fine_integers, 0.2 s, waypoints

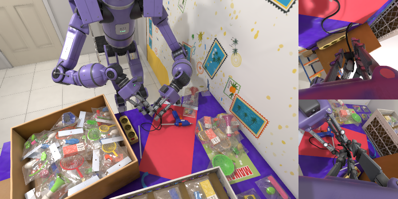R 608 -8 894, 61 48 -63, 74 -64 21, 8. L 613 20 852, 38 -82 -43, 91 26 31, 31. Camera 1124 -165 1568, -63 21 -75, 32 95 -1
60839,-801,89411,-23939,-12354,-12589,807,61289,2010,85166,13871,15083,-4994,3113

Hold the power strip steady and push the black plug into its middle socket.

60756,-723,89474,-23916,-12321,-12578,44,61350,1979,85158,13839,15085,-4977,0
